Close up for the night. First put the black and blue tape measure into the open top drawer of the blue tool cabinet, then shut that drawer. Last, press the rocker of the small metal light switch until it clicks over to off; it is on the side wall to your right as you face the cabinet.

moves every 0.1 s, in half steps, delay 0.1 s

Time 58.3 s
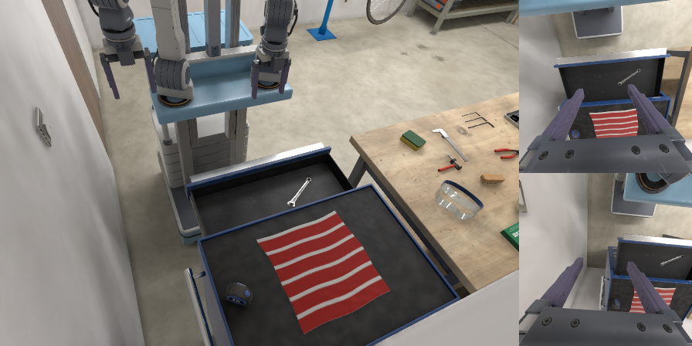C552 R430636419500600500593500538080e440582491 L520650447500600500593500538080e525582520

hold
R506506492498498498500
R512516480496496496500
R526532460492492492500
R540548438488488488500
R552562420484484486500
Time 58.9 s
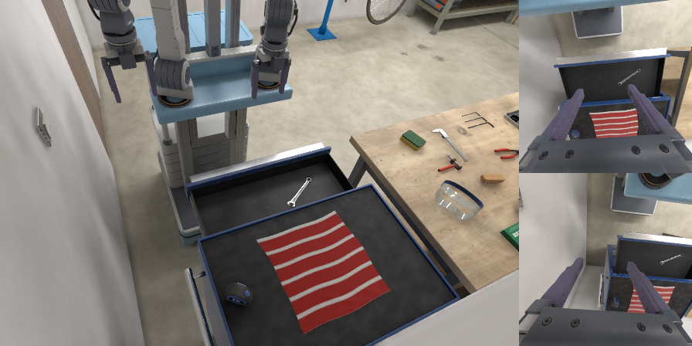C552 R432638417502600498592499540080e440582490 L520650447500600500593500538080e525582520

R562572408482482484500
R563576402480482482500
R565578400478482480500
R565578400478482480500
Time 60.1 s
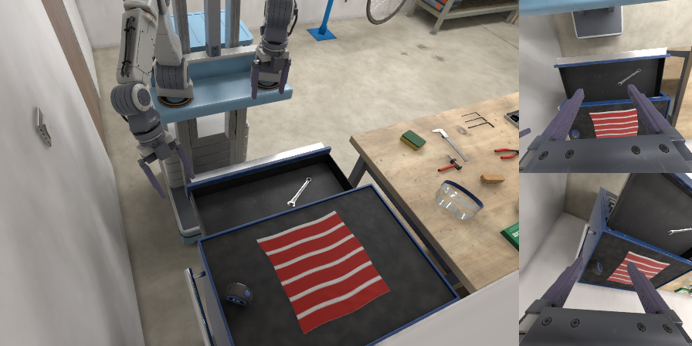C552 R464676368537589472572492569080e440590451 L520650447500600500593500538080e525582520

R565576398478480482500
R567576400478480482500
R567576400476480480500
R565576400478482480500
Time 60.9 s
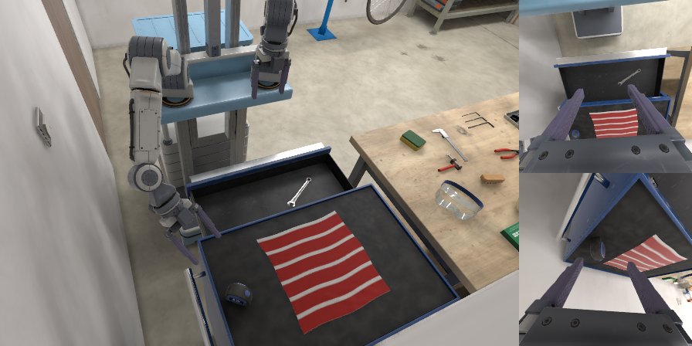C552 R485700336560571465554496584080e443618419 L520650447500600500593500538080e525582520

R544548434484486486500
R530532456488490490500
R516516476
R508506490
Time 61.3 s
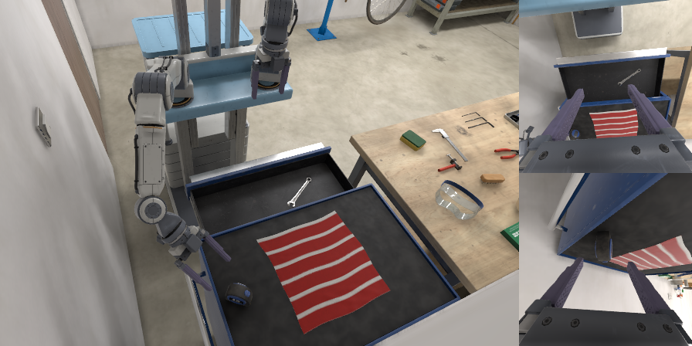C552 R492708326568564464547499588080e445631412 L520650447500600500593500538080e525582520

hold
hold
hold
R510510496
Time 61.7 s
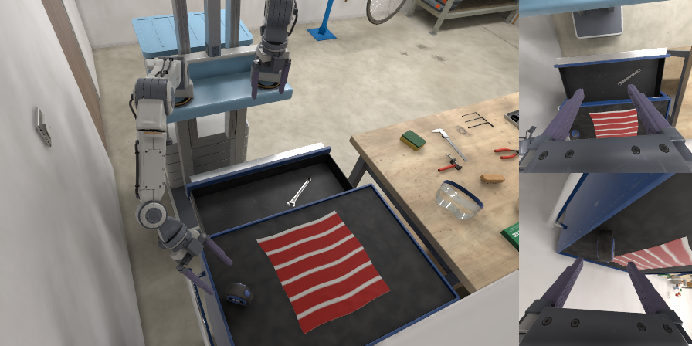C552 R493709325568563463547500588080e445631412 L520650447500600500593500538080e525582520

R522522490
R540540482
R554552476500502498500
R562560474
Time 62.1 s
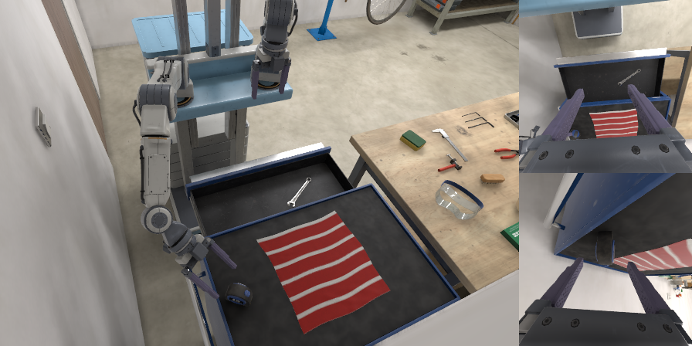C552 R498714323568563464547500588080e448637409 L520650447500600500593500538080e525582520

R562560472
R552550476
R540538480
R524522486
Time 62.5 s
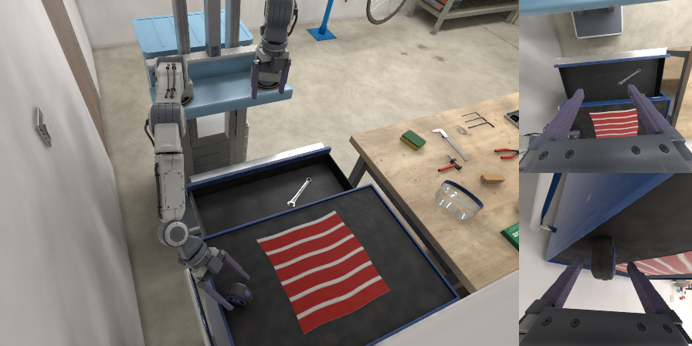C552 R506722319569563463548499588080e452647407 L520650447500600500593500538080e525582520

hold
hold
hold
hold
R500500500500500500460
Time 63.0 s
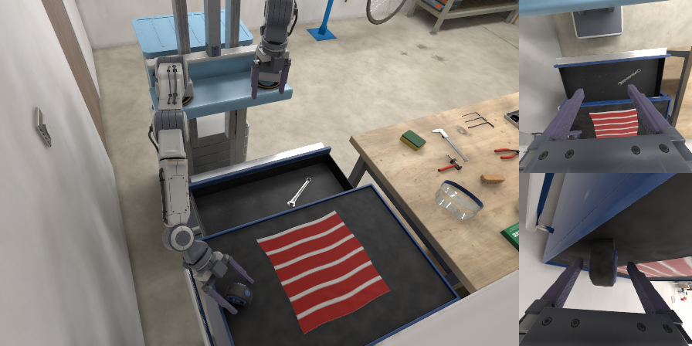C552 R508724318569563463548500588080e453652406 L520650447500600500593500538080e525582520

R500500500500500500460
R500500500500500500460
R500500502500500500460
hold
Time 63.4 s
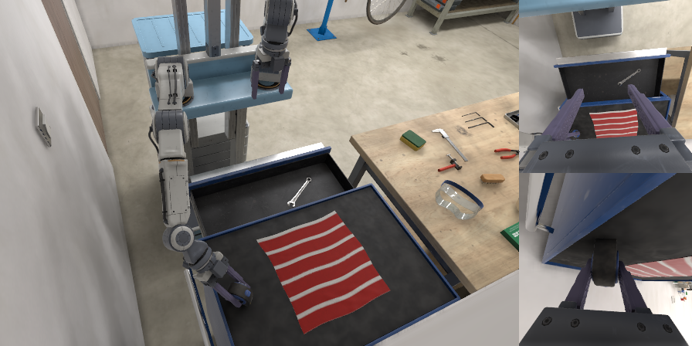C552 R508724318569563463548500588033e453652406 L520650447500600500593500538080e525582520

hold
R500496500
R500482504
R498464514500498500500
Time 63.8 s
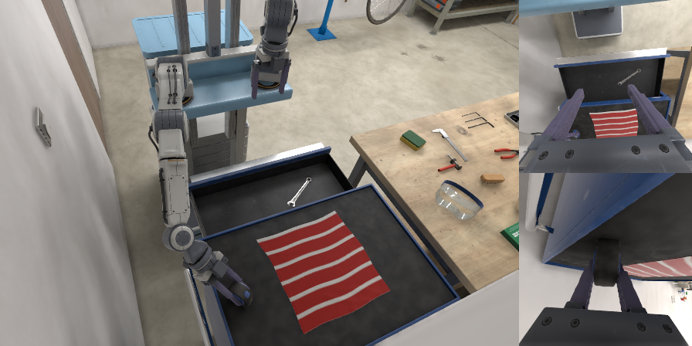C552 R508724318569563463548500588032e453652406 L520650447500600500593500538080e525582520

R496438538500492500500
R492426566500484500500
R489438596500470500500
R487460618500460500500
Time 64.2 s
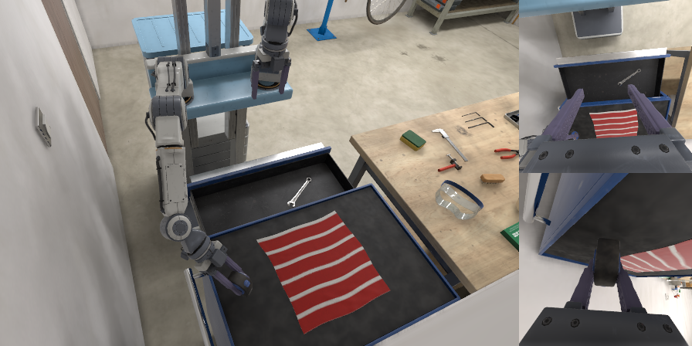C552 R507715324570563466543500590032e453642409 L520650447500600500593500538080e525582520

R485482630500452500500
R485494634500450500500
R483498636500448500500
R483500636500448500500
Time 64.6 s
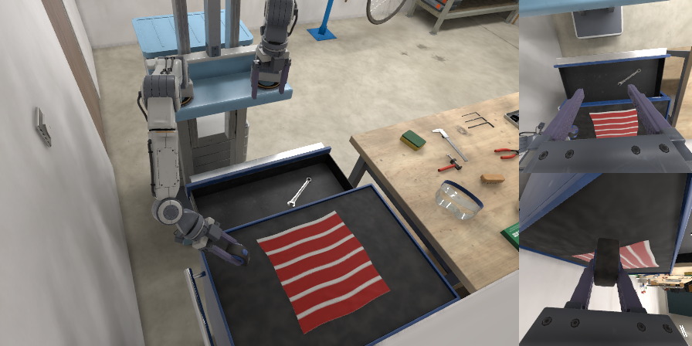C552 R505712347577563487516500599032e449628414 L520650447500600500593500538080e525582520

R483500636500448500500
R481502638502448500500
R481504638502448500500
R479510636502450500500
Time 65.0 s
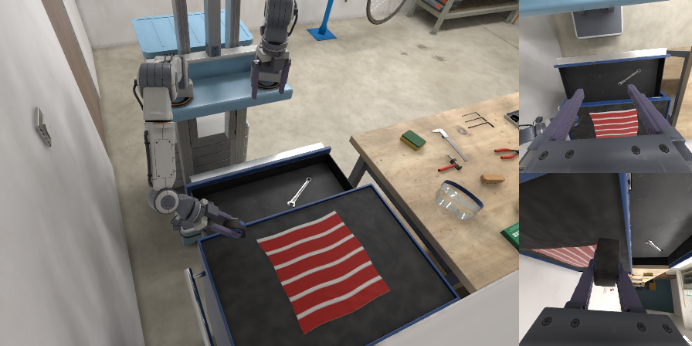C552 R502712369577563509488500599032e447622417 L520650447500600500593500538080e525582520

R479524634500450500500
R479544628500450500500
R483574612500454500500
R484600592502460500500
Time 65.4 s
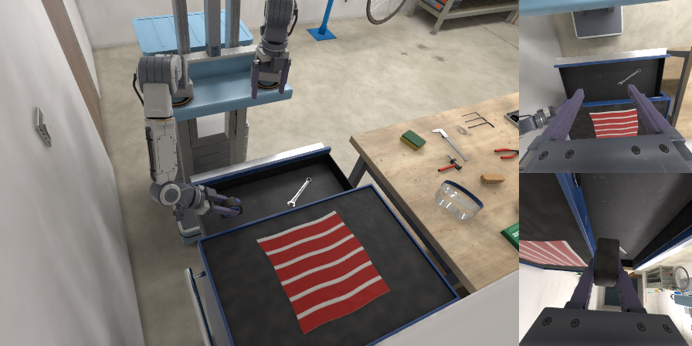C552 R499717387573563527465501594032e447620418 L520650447500600500593500538080e525582520

R488616566502468500500
R490622544500478500500
R494606526500486500500
R496584514500490500500
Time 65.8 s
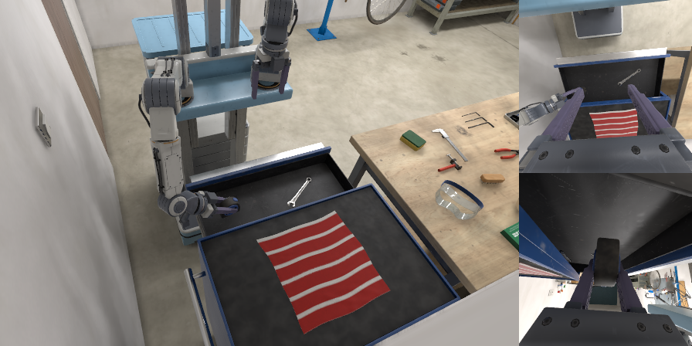C552 R497737399567563540449500586032e450634411 L520650447500600500593500538080e525582520

R498552508
hold
hold
hold
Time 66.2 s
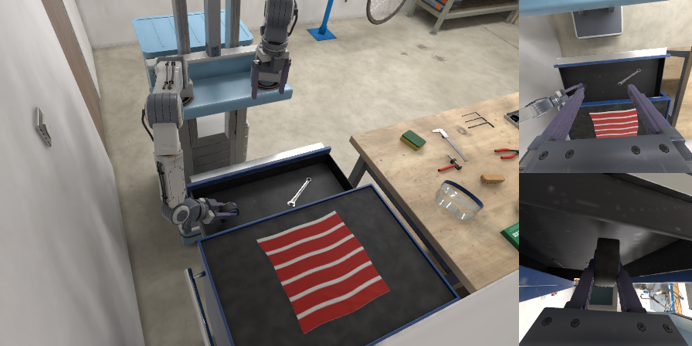C552 R497744400566563542446500584032e450640409 L520650447500600500593500538080e525582520

hold
R500506500
R500516500
R500524500
R500528500
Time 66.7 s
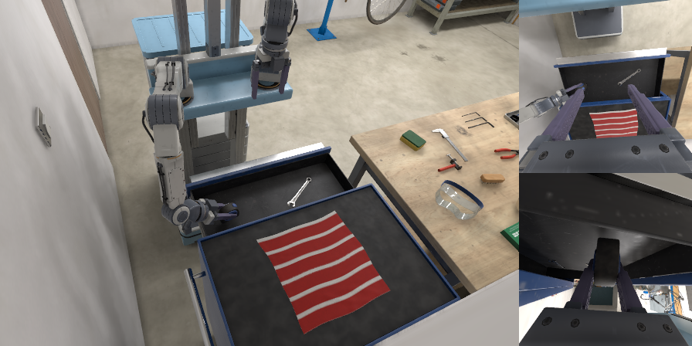C552 R497746399566563542446500584032e450641409 L520650447500600500593500538080e525582520

R500528500
R500526498
R500518500
hold
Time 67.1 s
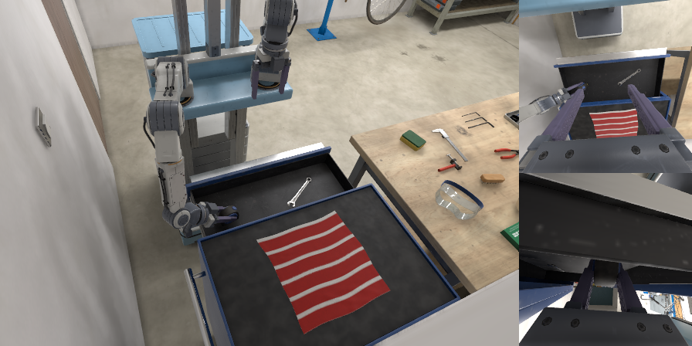C552 R497750399566563542446500584032e451645407 L520650447500600500593500538080e525582520

hold
hold
R500502500500500500540 L500516506502500500500
R500502500500500500540 L500538512504500500500
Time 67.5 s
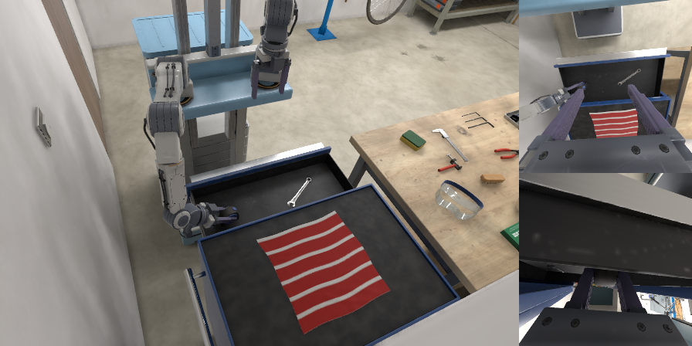C552 R497751399566563542446500584035e451646407 L520650447500600500593500538080e525582520

R500502500500500502530 L500570520508500500500
R498498500 L500598528510500498500
R494484496 L500618534514500498500
R486468492 L500630538514500498500
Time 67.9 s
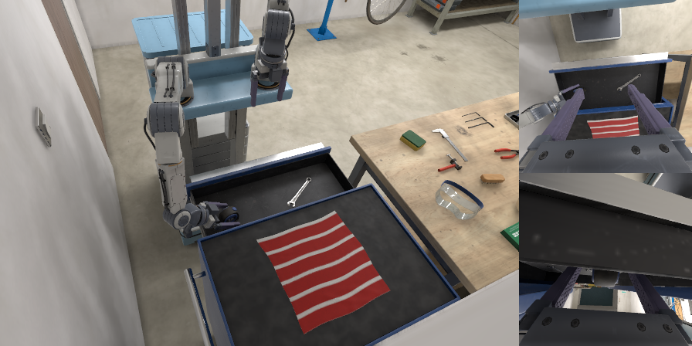C552 R497751399565563542446499584080e451646407 L520662450500600505593498538080e525582519

R474440484 L500634540516500500500
R460418482498502502500 L500636542516500500500
R440406488498500512500 L500636542514500500500
R422406498498500522500 L500638542514500498500
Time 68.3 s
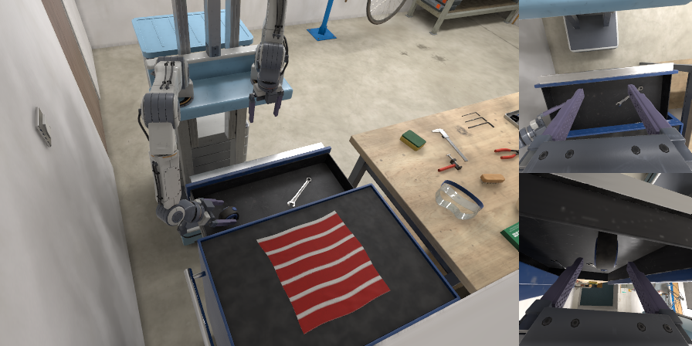C552 R491739397564565541447499585080e447636410 L520687457501599515593493537080e524583509

R408416512498500532500 L500638542514500498500
R402430525496500540500 L500636540516500498500
R398440533496500544500 L500636540514500498500
R398444535496498548500 L500636540514500498500
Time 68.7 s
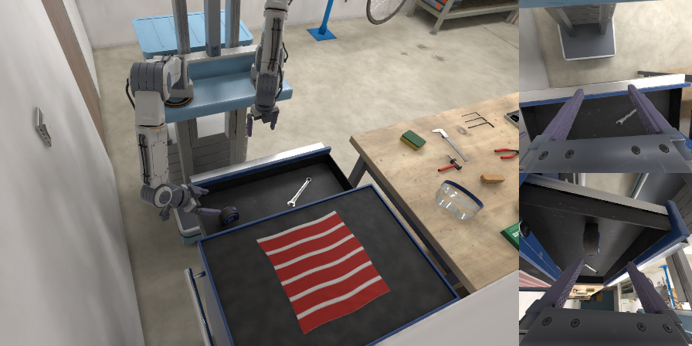C552 R476727400551577539448491585080e442619418 L520709463502597523592489537080e522588492

R396446537496498548500 L500638538512500498500
R396446535496498548500 L500638534510500498500
R398446535496500546500 L498634528508500500500
R404450533496500544500 L498626520
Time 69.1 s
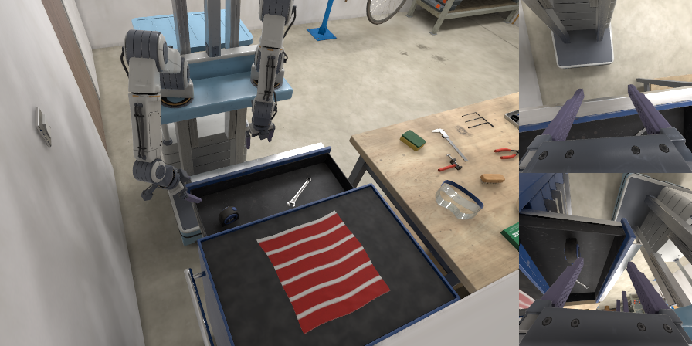C552 R460718405529588537452480585080e440606429 L520732469503595530592486536080e520600470

R420458526496500538500 L498606512502500500500
R438468520498498530500 L498580508
R462480512 L498548504
R482490508500498510500
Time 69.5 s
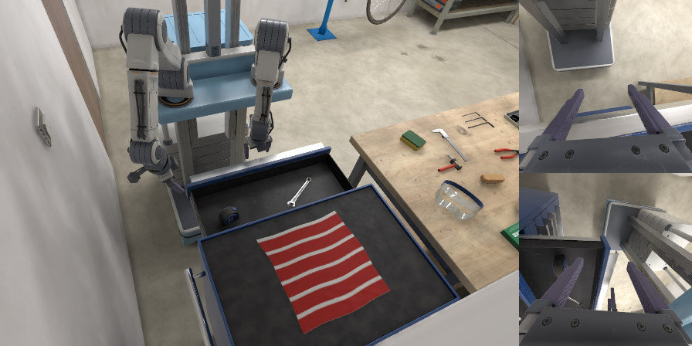C552 R448712409513593536456473586080e440599436 L520746471503595531592485536080e518613458

R494496504
R498498502500500502500
hold
hold
R488492504500500506500 L506500488
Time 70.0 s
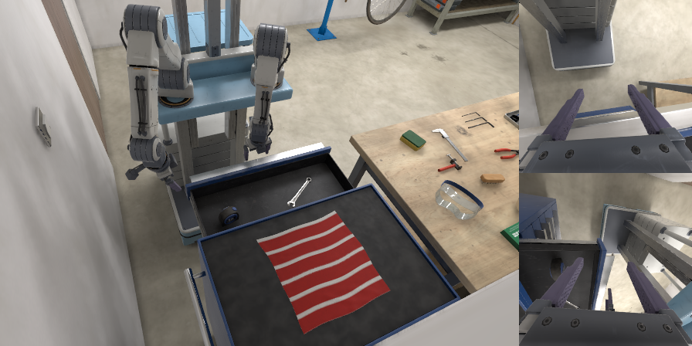C552 R448712410511593536457472586080e440599437 L519747471503595531592485536080e518614457

R472484508498500512500 L510500476500500502500
R448470516498500524500 L516500460498500502500
R426458524496500532500 L520500448496500504500
R410450530496500540500 L528500430486500504500
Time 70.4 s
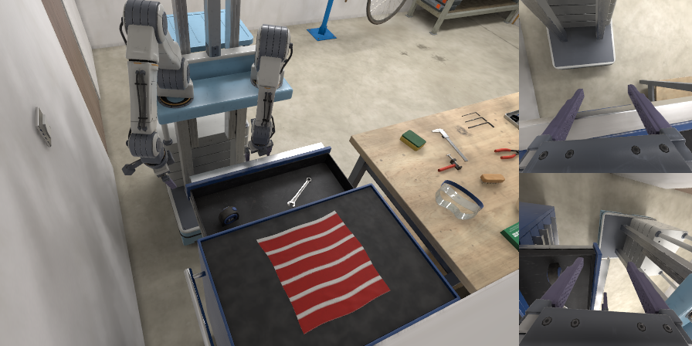C552 R441708412501594535460469586080e440596441 L521747466502595530592487536080e521614457

R400444533496500546500 L534502412478498504500
R396440533496500548500 L541502388468498504500
R394438535496500548500 L543500380464498502500
R394436535496498548500 L545498376464498502500
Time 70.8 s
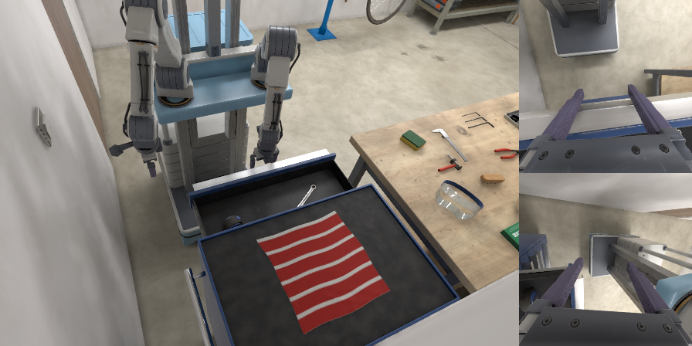C552 R424699417478592532469462587080e439590451 L527748451500599517593494537080e527614457

R394436535496498550500 L547498374466498500500
R394434535496500550500 L547498374474498500500
R394434535496500550500 L547498378482500498500
R396432535496500548500 L547498382
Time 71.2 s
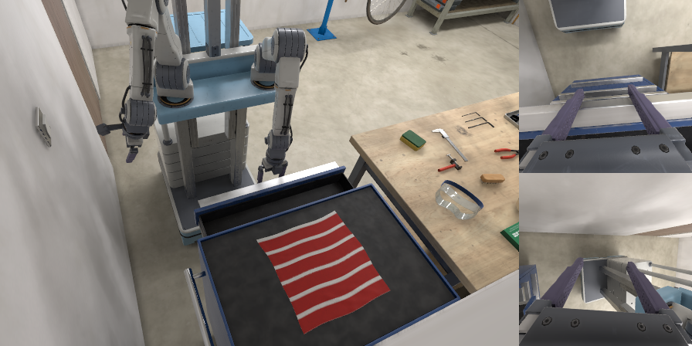C552 R409689422457585530478457588080e439588457 L533748434500600503593499537080e531615456

R396432535496500548500 L545498386
R396432535496500550500 L541496398
R398432535496500550500 L536496410
R400432533496498548500 L528496430
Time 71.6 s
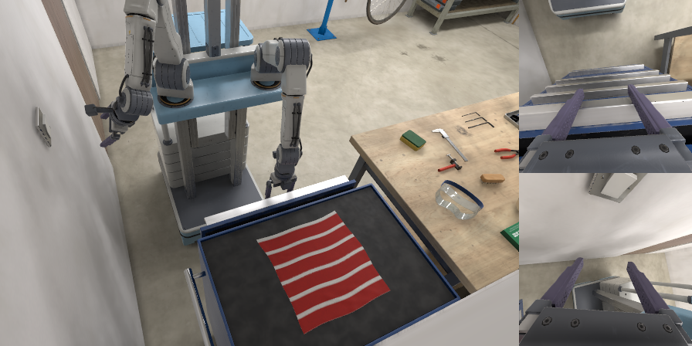C552 R390677429433569529492455589080e438585465 L541748415500600500593499537080e535621452

R406436531496498544500 L522498444
R422446526496498538500 L518498458
R440458520498500530500 L514500466
R464474512 L510500476
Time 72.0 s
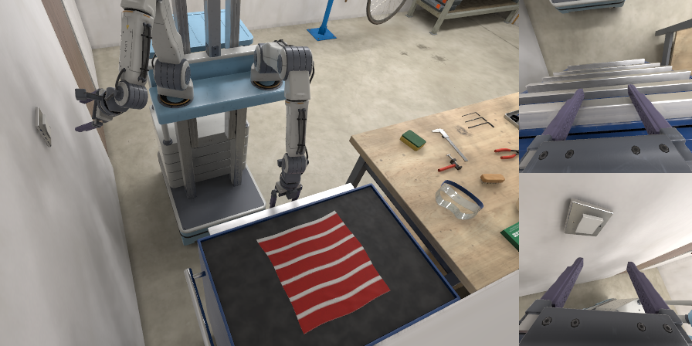C552 R377668433420553527501456590080e437584469 L544748407500600500593500538080e537625450

R482488506500500510500 L504500490500500500500
L502500498
hold
hold
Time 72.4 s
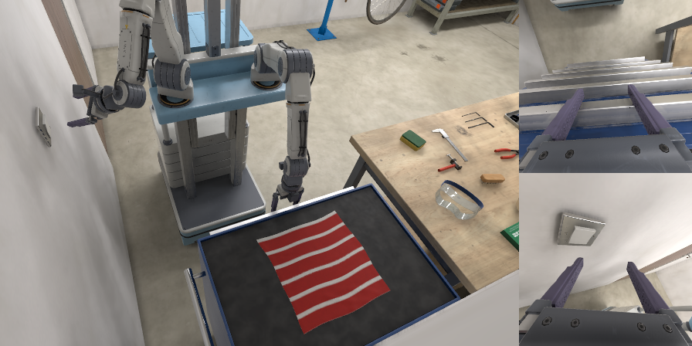C552 R375666434418550527503456590080e436584469 L545748405500600500593500538080e537626450

hold
R488496504 L494496516
R472492506 L486492534
R452488508 L474476558
R438486506 L466460578
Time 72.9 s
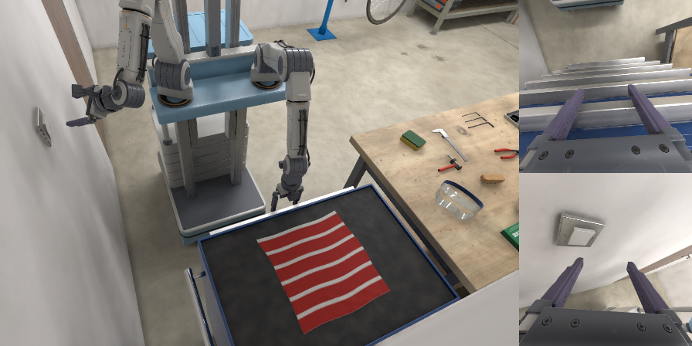C552 R373666434417550527503456590080e436584469 L544747407500600500593500538080e537625451

R438488502 L464440584
R446490498 L466430582
R460494494 L472436566
R472496492 L480450550
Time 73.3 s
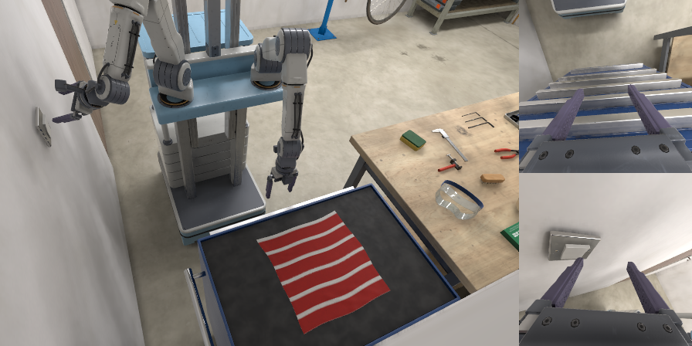C552 R364664435418550527503456590080e434584470 L539739420500600499593500538080e534613458

R482498494 L488470530
hold
hold
hold
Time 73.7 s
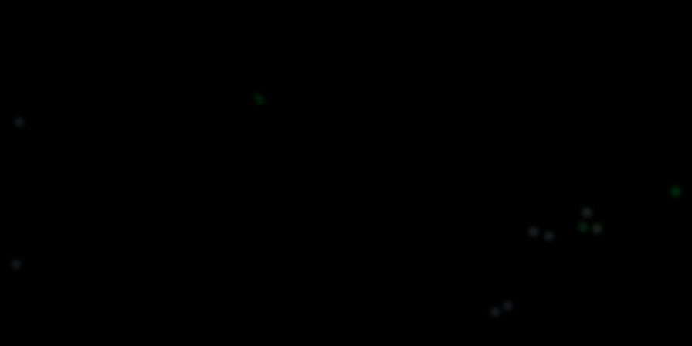C552 R360664434418550527503456590080e433584469 L537733426500600499593500538080e532606464

hold
hold
R512500504
R528500508
R554500510
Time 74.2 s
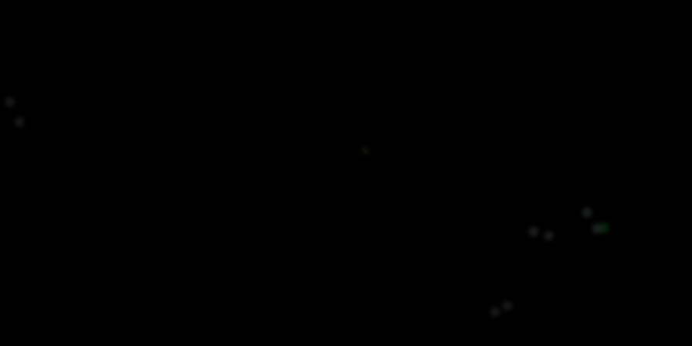C552 R361664434418550526502456590080e433584469 L536733426500600500593500538080e532606464

R576500508
R588500496
R590500488
R578500484
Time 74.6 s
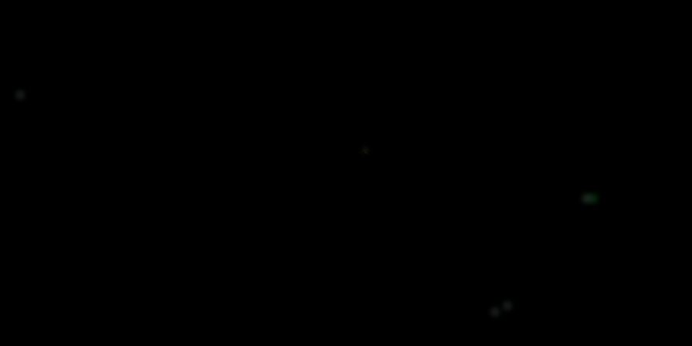C552 R374664434417550526502457590080e437584471 L536733426500600500593500538080e532606464

R560502486
R536502490
R518500496
hold
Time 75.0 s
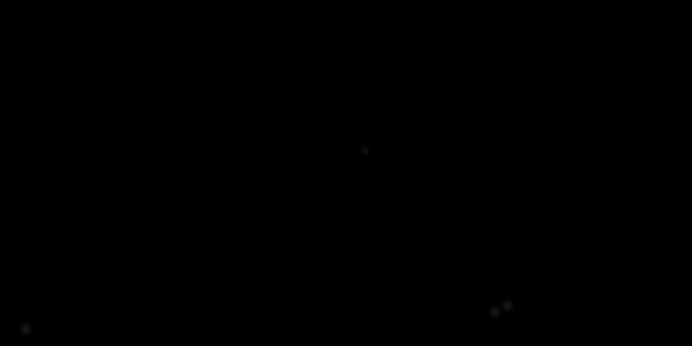C552 R382664432417550527503456590080e438584470 L536733426500600500593500538080e532606464

hold
hold
hold
hold
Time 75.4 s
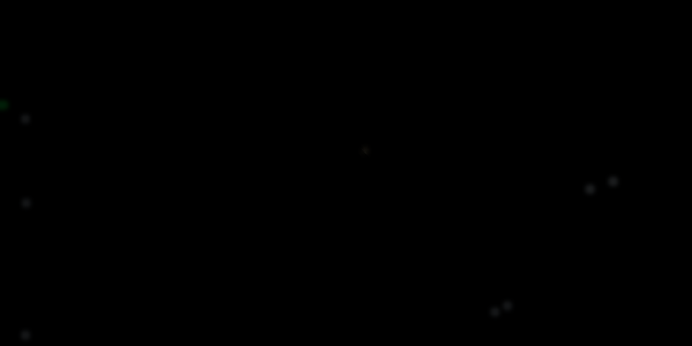C552 R382664432417550527503456590080e439584470 L536733426500600500593500538080e532606464

hold
hold
hold
R500500500
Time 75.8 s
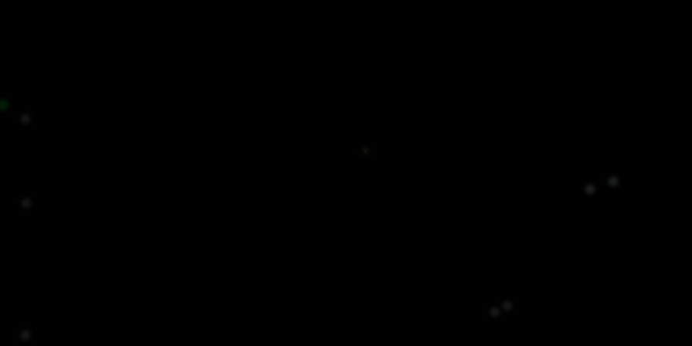C552 R382664432417550527503456590080e438584470 L536733426500600500593500538080e532606464

done
